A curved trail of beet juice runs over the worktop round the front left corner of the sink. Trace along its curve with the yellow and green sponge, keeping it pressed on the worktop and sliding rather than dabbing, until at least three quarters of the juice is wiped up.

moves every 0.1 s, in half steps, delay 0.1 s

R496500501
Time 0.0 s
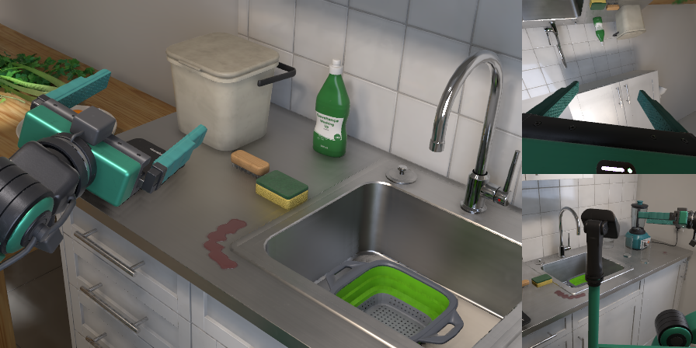C530 R468603465537507593414466537128e409659325

R498496507497500492500
R498494517488498481500
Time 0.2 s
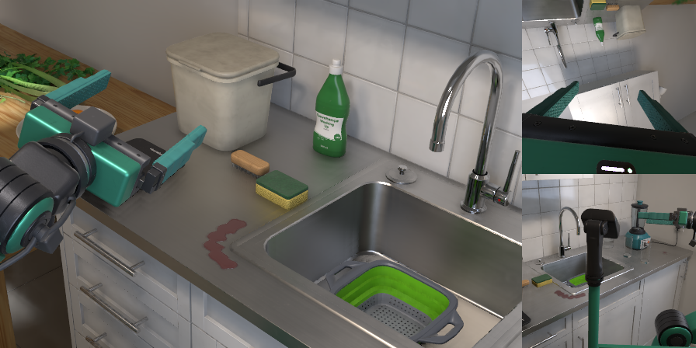C530 R468603466537508593412470537128e409658326

R497494532478496464500
R498494547468494451500
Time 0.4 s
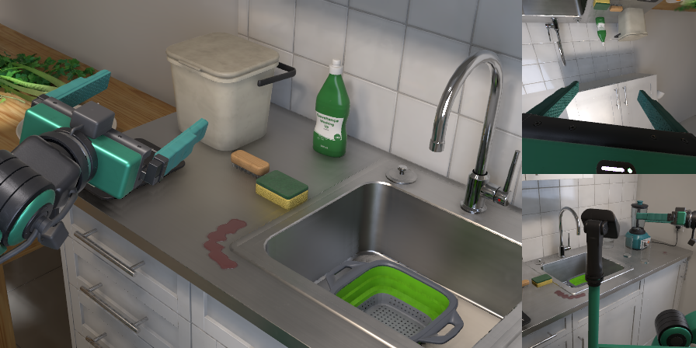C530 R468603468537510593410480538128e409654327

R498496561462492439500
R501498574456488431500e521412544
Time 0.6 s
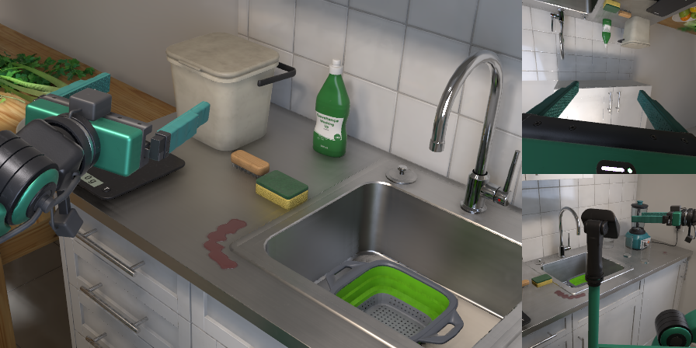C530 R469603475537514592407505536128e408646331

R503500580453486428500e524408552
R504504585452482429500
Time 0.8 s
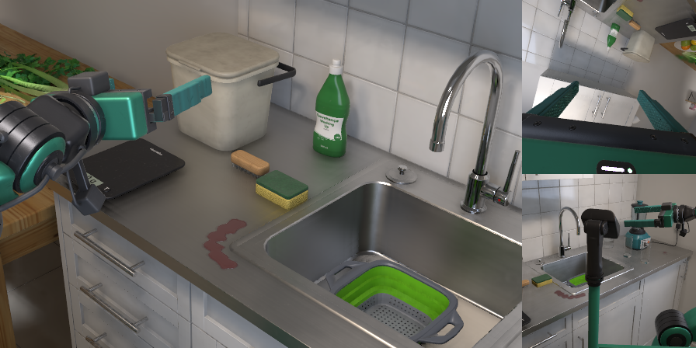C530 R469603483536520591410534528128e409637336

R505508586453480430500
R509514588451478432500
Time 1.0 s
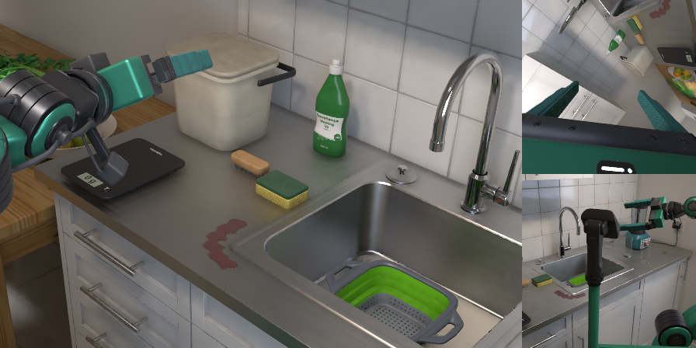C530 R470604491536526590420559515128e409627342

R511518594450474430500
R514520592451470434500e527408590
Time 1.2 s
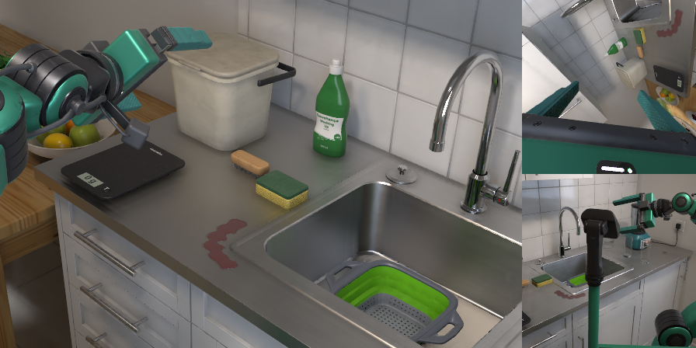C530 R471606501535533587437577496128e408617351

R518524597449466436500e531410597
R519528596450466437500e527414605
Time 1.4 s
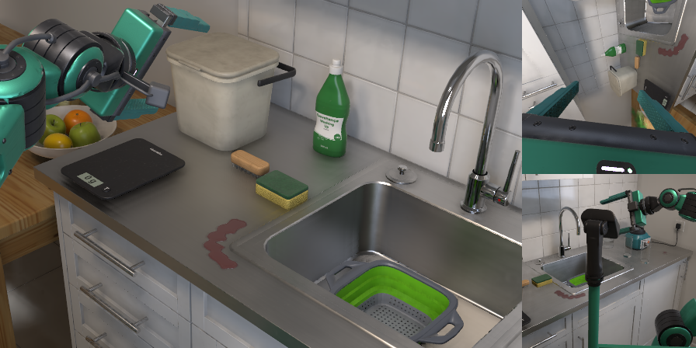C530 R473608511534541585458587475128e410608360

R521534597452462439500
R527540592452460443476
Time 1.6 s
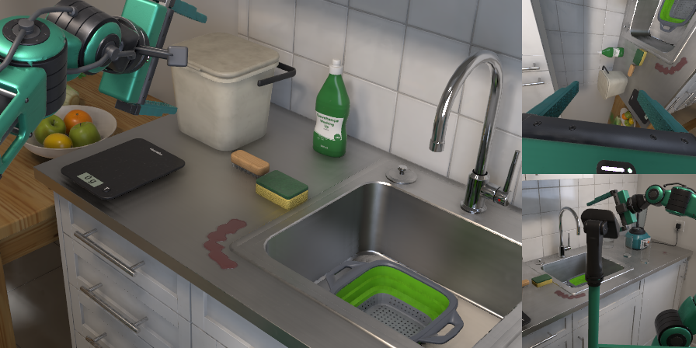C530 R475612520532548582481588456128e411600371

R531544597452454443500
R531548594454452445500
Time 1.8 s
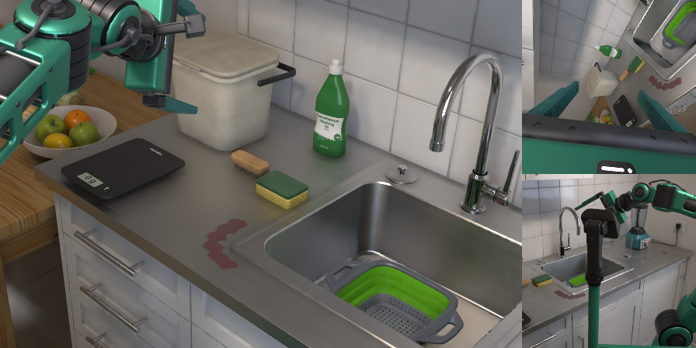C530 R478617531530555578507580440128e412593384

R534552592453448448500
R535556589456446451500
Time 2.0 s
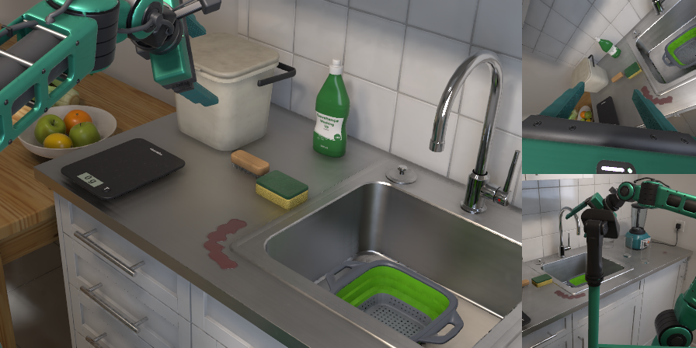C530 R482622540527562573532566432104e412587398

R539562588455442454500
R538564581459442458500
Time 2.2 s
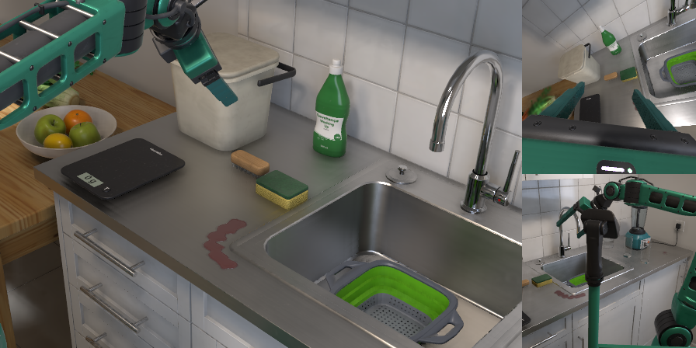C530 R487630551523571567561542433104e413584413

R541570582460438460500
R540568570465438464500
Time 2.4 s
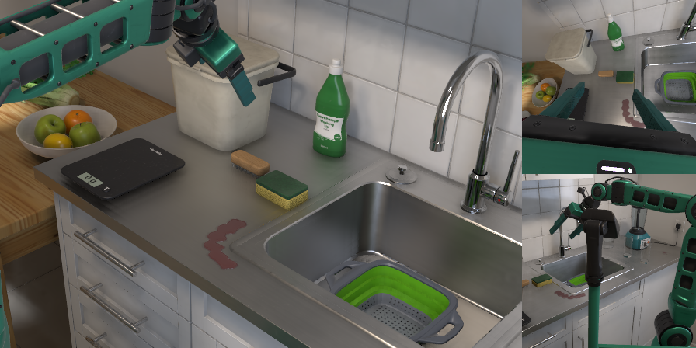C530 R492637559519577561579524444104e414582430

R540572567468436467500
R541578564467434470500
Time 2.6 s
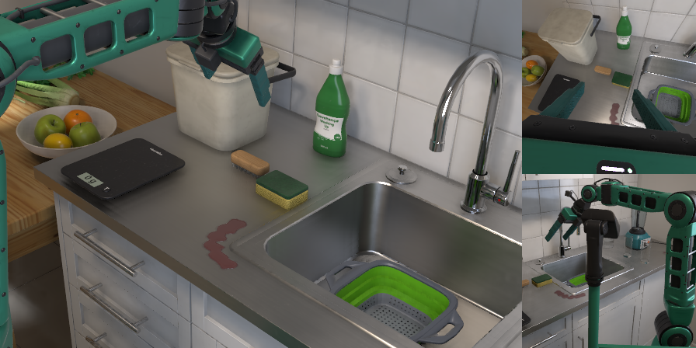C530 R495642565516581557590512458104e415583448

R544584559470432473500
R548590554472428476500
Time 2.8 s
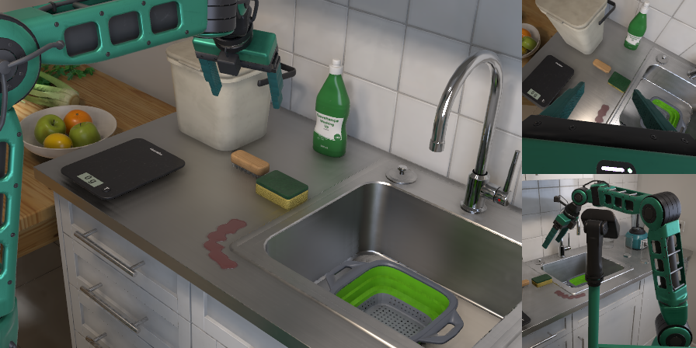C530 R500650571512585551598499479104e419587466

R550598553474422479500
R548598547478420484500
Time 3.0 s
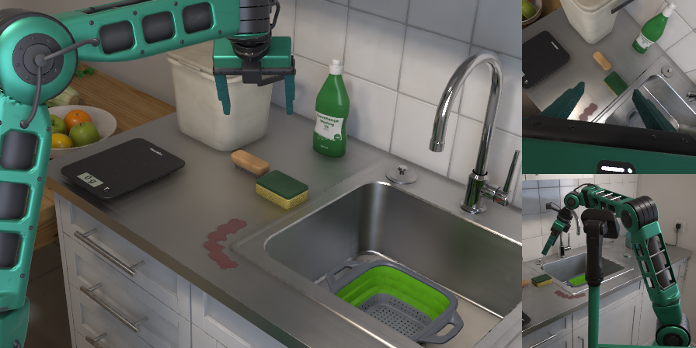C530 R505661577506589544599490507104e429594480

R544598539480422487500
R539592528487428490500e660600553
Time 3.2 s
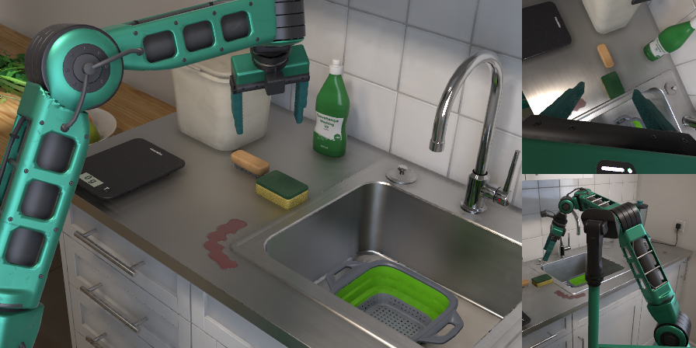C530 R511671581499592538593487535104e443603490

R527574520492440493500e638586521
R520552513496454495500e614572505
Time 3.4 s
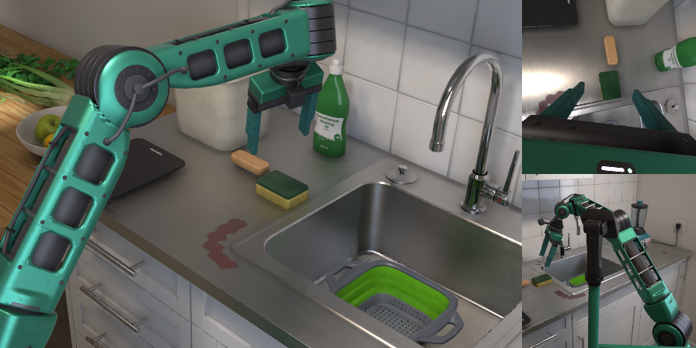C530 R515680584492594533580486559104e455610493

R514544512498466497500e594564505
R506526505499478498500e570550500
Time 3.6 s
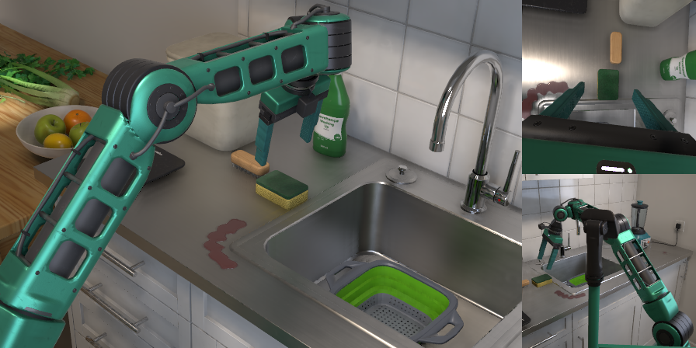C530 R516684585490594532574486566104e462615494

R502516503500486500500
hold
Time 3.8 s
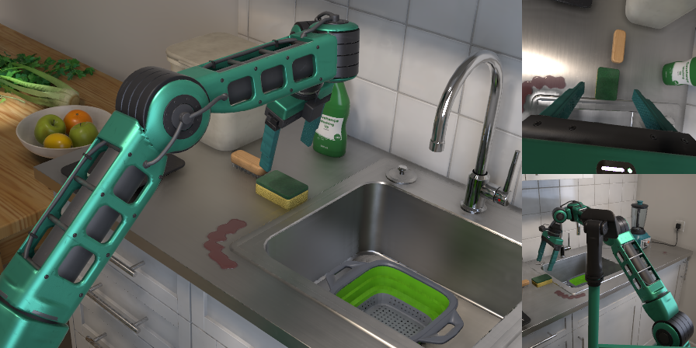C530 R517685585488594531570486570104e465617493

hold
hold
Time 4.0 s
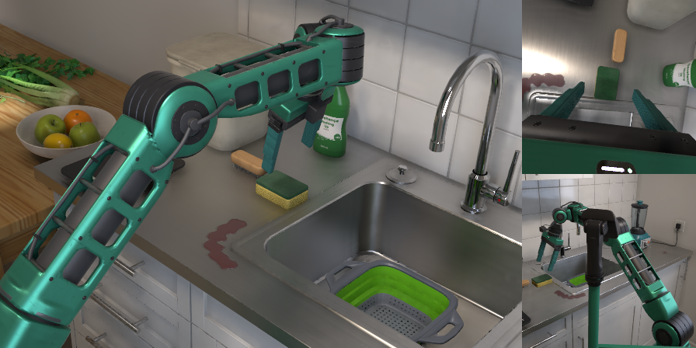C530 R517685585487594531570486570104e466618493

hold
hold
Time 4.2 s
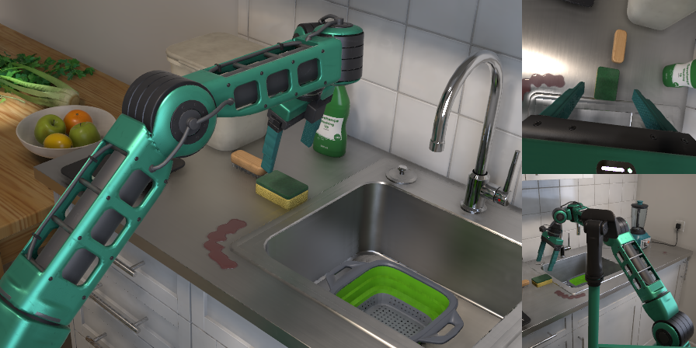C530 R518685585487594531570486570104e466618493

hold
R492502499
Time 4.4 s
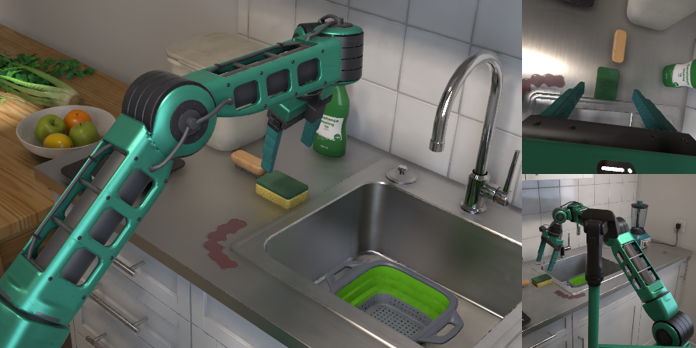C530 R517685585487594531570486570104e466618493

R489502498
hold
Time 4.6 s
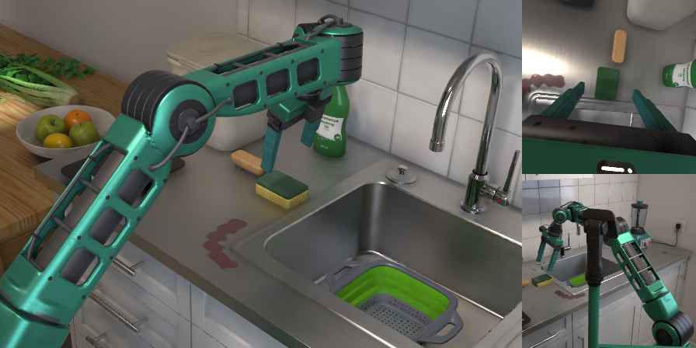C530 R517686585487594531570486570104e465617494

hold
hold
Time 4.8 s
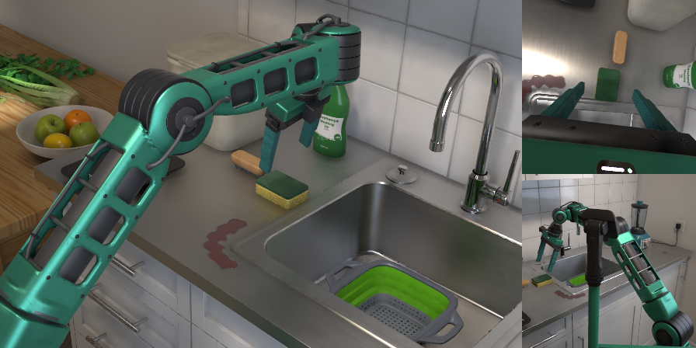C530 R517686585487594531570486570104e465617494

R496514498499500498480
R496530498e508510504
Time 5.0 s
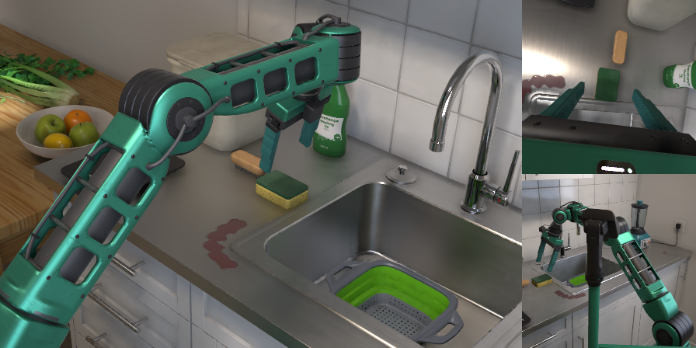C530 R517686585488594531570486570104e464617494

R492548503
R492556506
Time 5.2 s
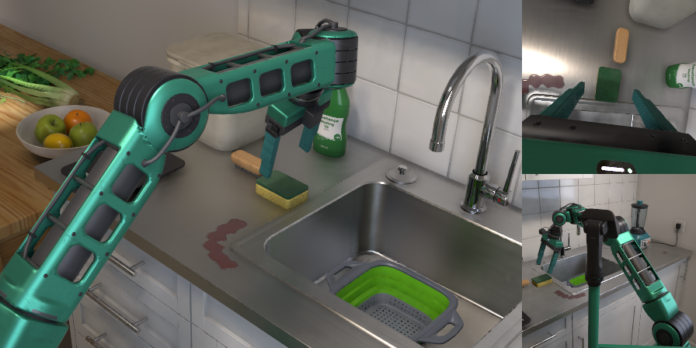C530 R517691585488594531570486570104e462616494

R492562513
R492558513502498499500
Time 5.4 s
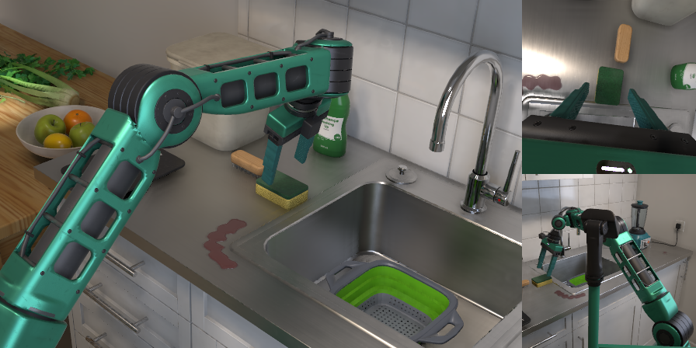C530 R516699587488594531570486570084e460617497

R492548513
R493538510499500498489
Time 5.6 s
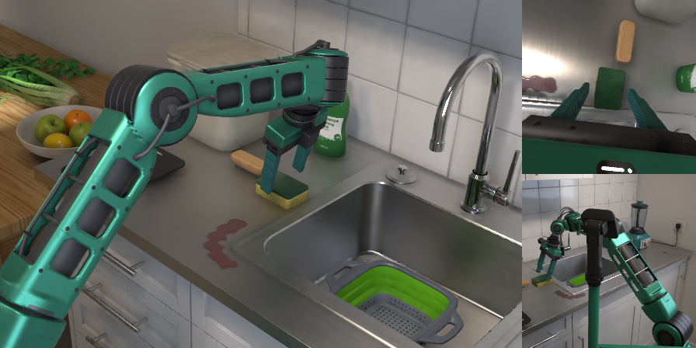C530 R516703588487594531569486571084e459618499

R492526509
R494518505
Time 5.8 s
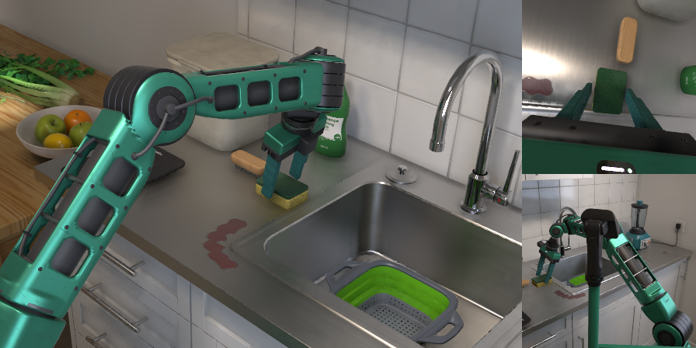C530 R515706589488595530569486571073e458618501

R496508501502500499500
hold
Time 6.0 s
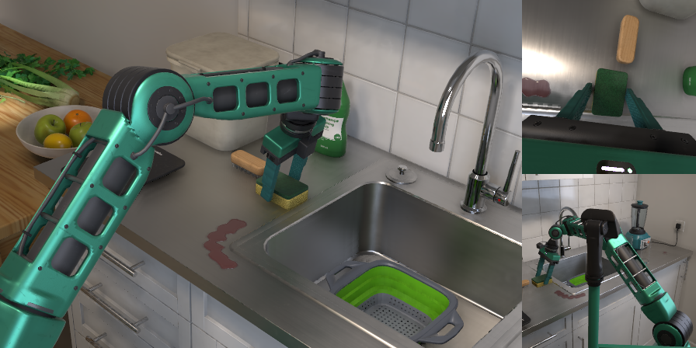C530 R515707589488594531569486571073e457619502

hold
R497500500500500500466
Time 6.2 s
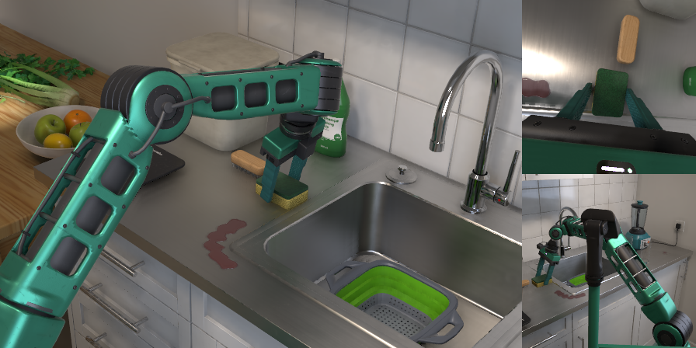C530 R515707589488594531569486571073e457618501

hold
hold
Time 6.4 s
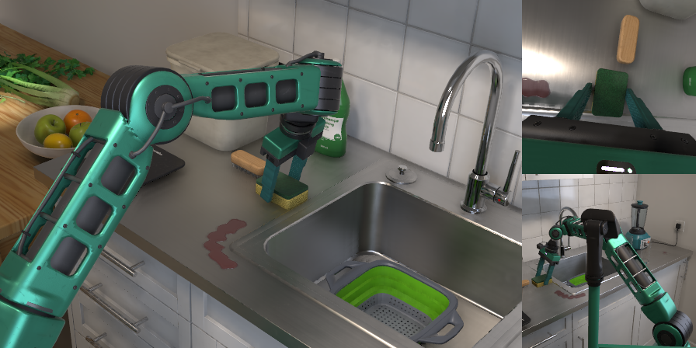C530 R515707589488594531569486571073e457618501

hold
hold
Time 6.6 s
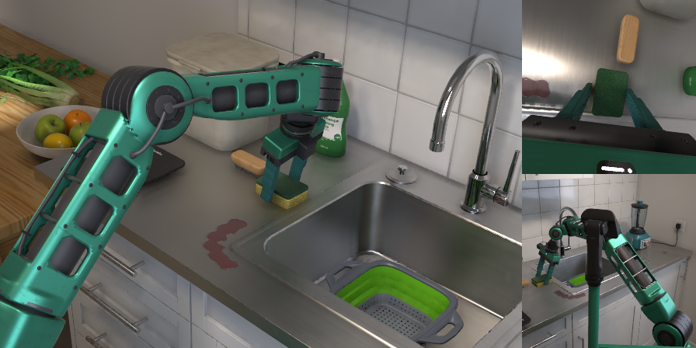C530 R515707589488594531569486571051e457618501

hold
hold
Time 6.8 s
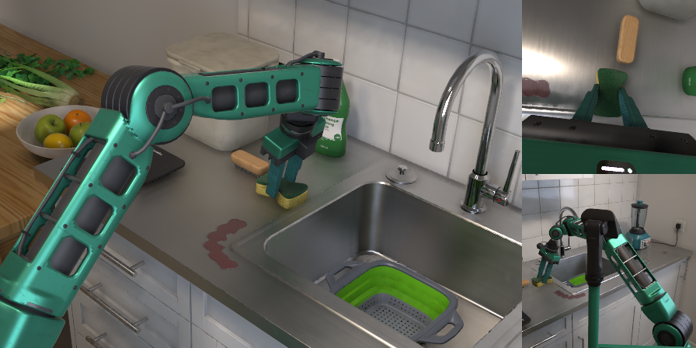C530 R515707589488594531569486571042e457618501

hold
R494486499500500500497
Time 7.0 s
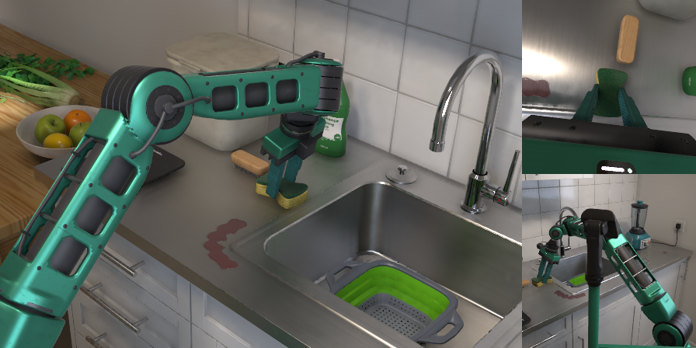C530 R515707589488594531569486571042e457618501

R492470496500504500500
R487454490499518498500
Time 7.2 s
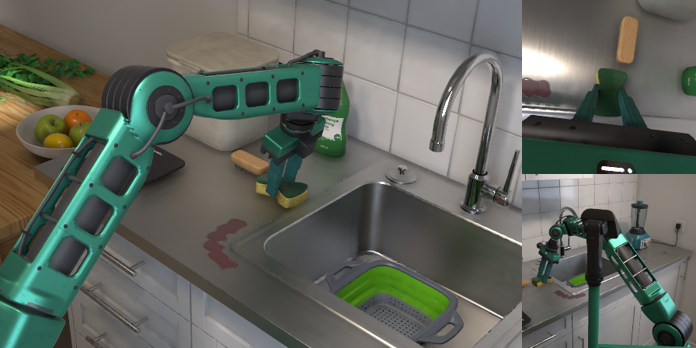C530 R515704589488594531570486570041e457617500

R480450483497534500500
R474454479499550498500
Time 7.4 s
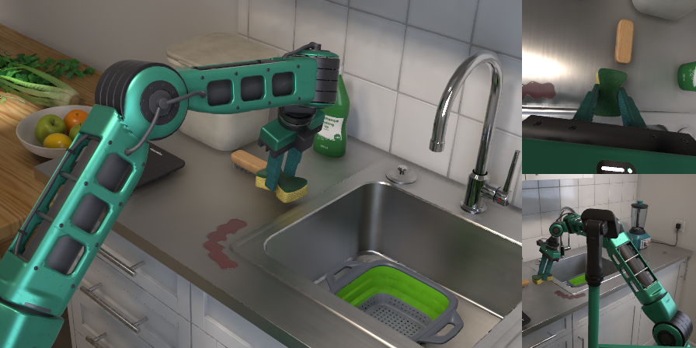C530 R513699587492594532578486562041e452612498

R478470477499560498500
R473478478499566498500
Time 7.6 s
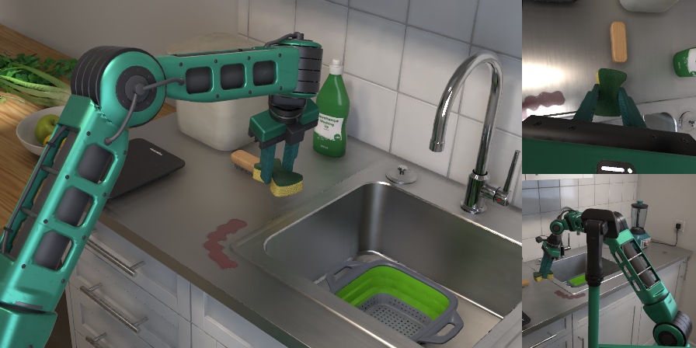C530 R511696585498594533589486544041e443606495

R478486477497568500500
R476492478500568500500
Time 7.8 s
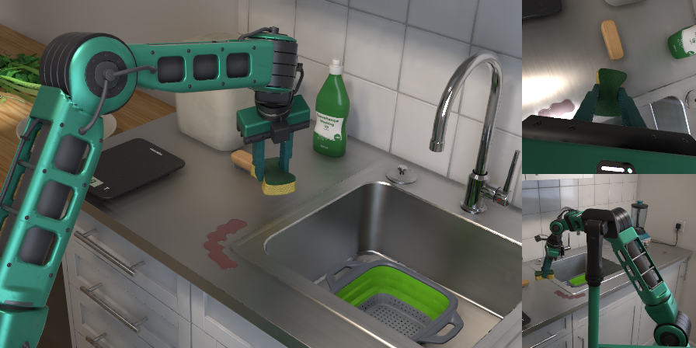C530 R509695583506595532597487522041e435602492

R478496477499568498500
R478500477499566498500
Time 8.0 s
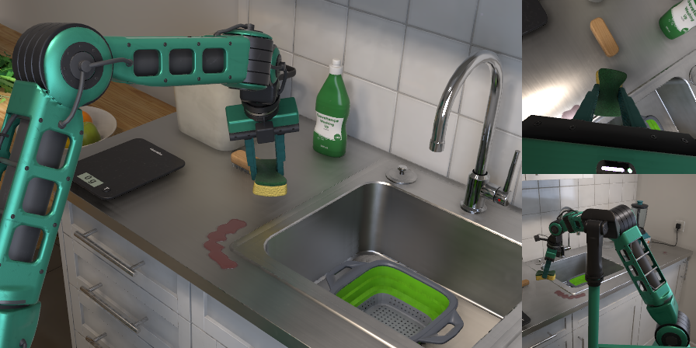C530 R507694580513595530599487498041e428598490

R476502478497568500500e464498509
R478510477497568500500
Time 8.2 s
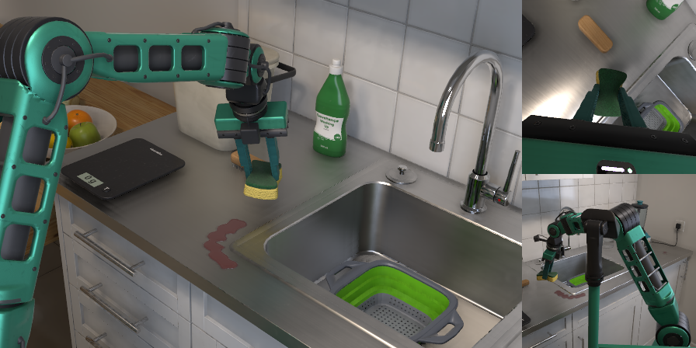C530 R505695578519595525596487475041e422597489

R476518478497566500500
R478524477499556498500
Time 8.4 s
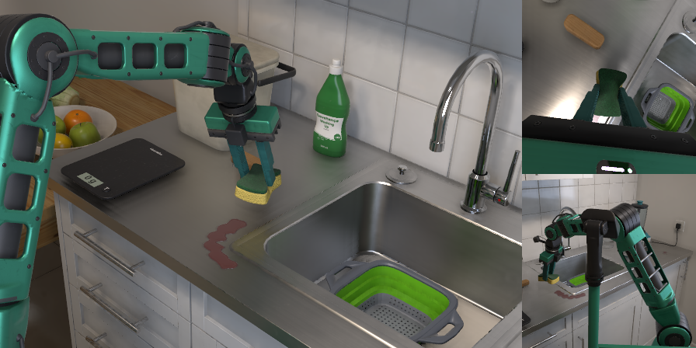C530 R503696575525595519587487453041e418596489

R478532481500544500500
R482536486500528500500
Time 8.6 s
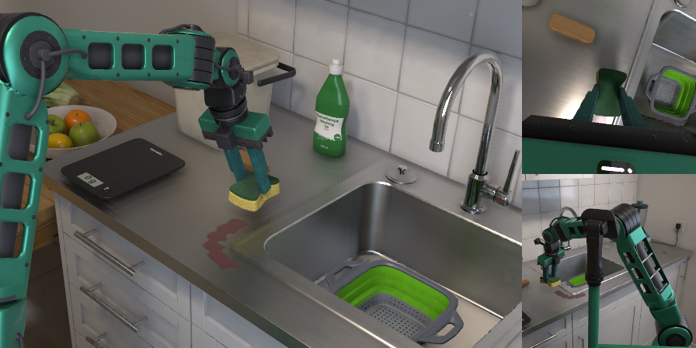C530 R501700573527595515578487439041e416596489

R490536490498514501500
R494526495
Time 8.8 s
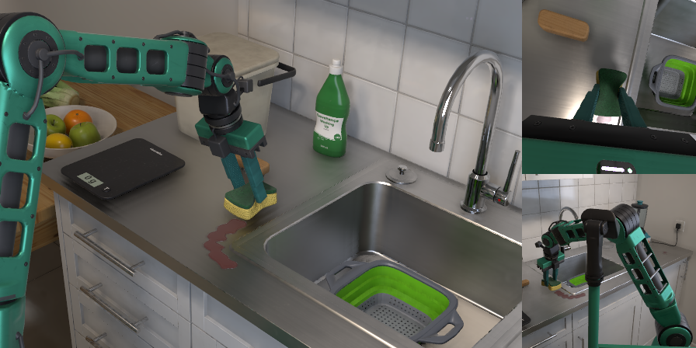C530 R500704572528595513575487435041e416597490

R496518498
hold
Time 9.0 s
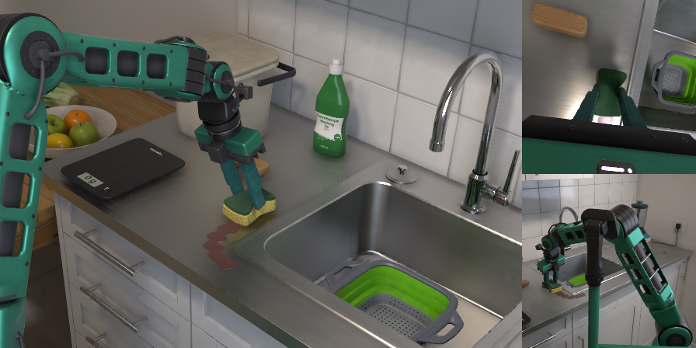C530 R500706572528595513574487434041e416597491

R497502500
hold
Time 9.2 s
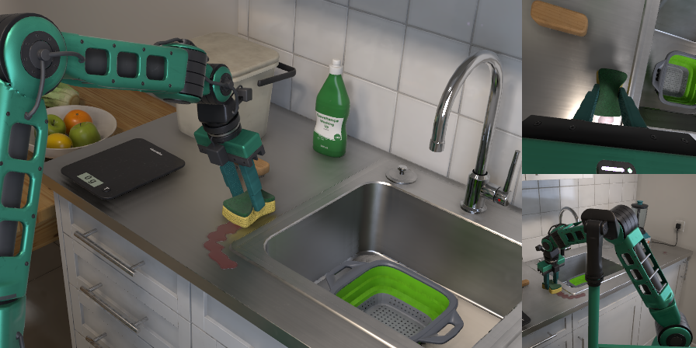C530 R500706572528595513574487434041e416597491

hold
hold
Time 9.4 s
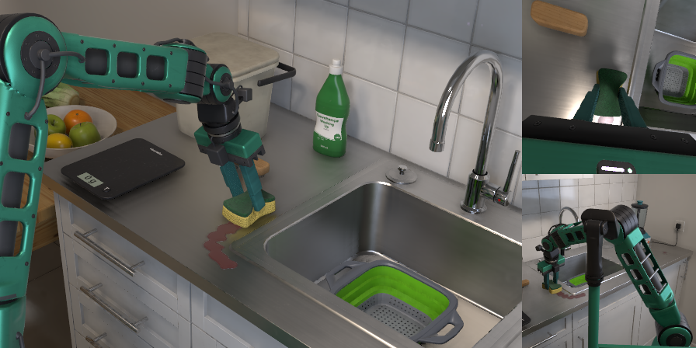C530 R500706572528595513574487434041e416597491

hold
R500498500
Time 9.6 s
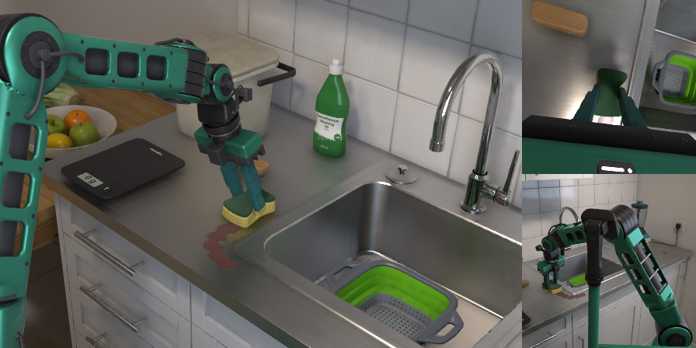C530 R500706572528595513574487434041e416597491

hold
hold
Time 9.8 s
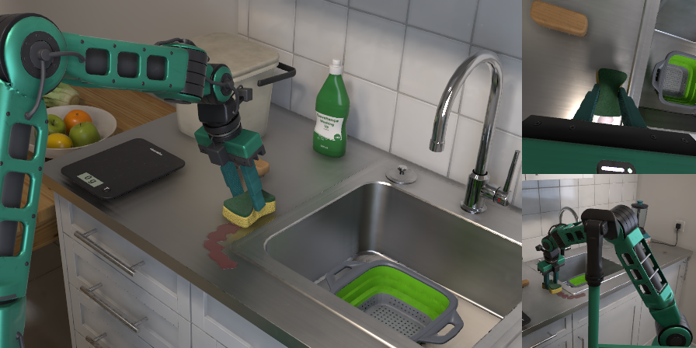C530 R500706572528595513574487435041e416597491

hold
R497504500
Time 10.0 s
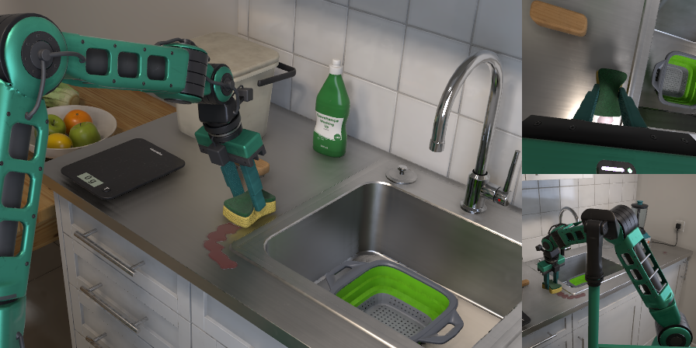C530 R500706572528595513574487435041e416597491

R495512496
R490514493
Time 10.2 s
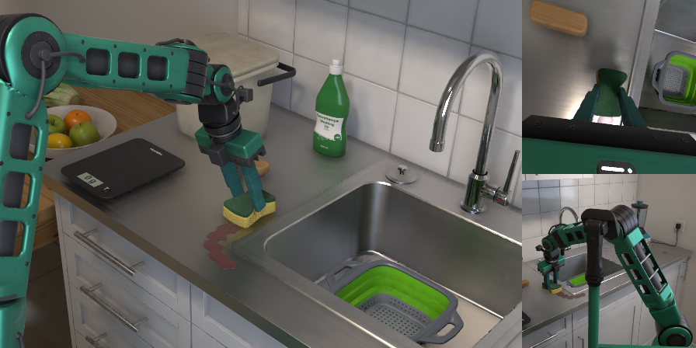C530 R500707572528595513574487435041e416598491

R485508486
R477504480
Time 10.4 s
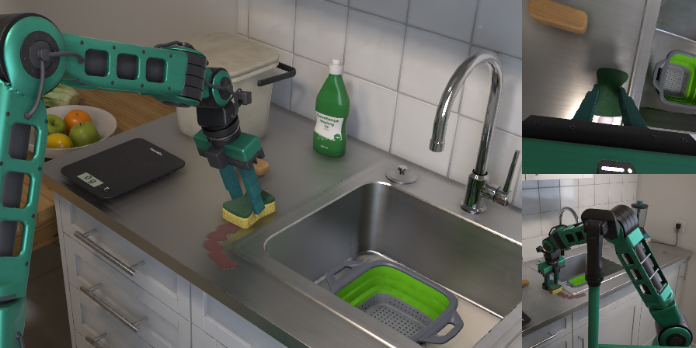C530 R499708570528595513574487434041e415597491

R471502474
R467502472498498501500
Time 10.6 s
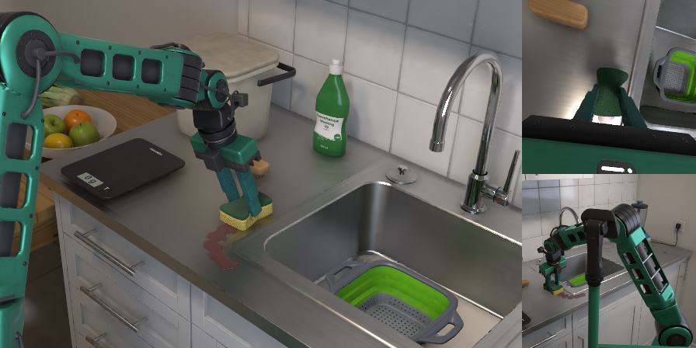C530 R497708569528595513575487435041e414596488

R467504470498494501500
R467504472498488501500
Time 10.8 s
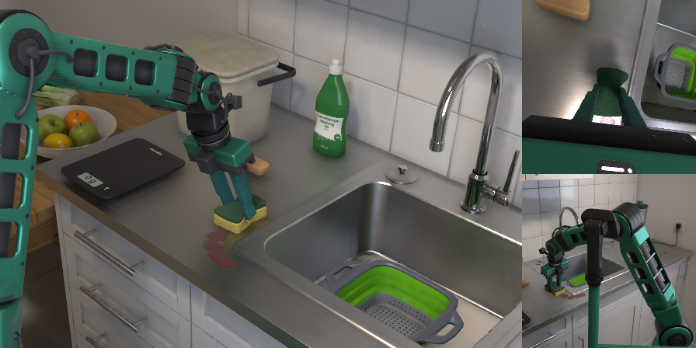C530 R494708566528595513576487436041e413594485

R464504472498480501500
R464504472497474502500
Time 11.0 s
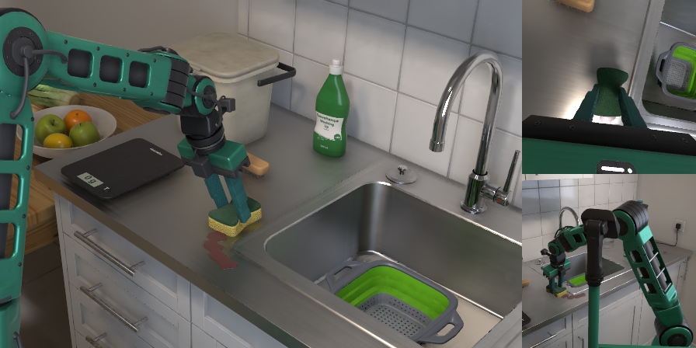C530 R491708563527595515580487441041e412592481

R466504471498470504500
R469504468498468504500
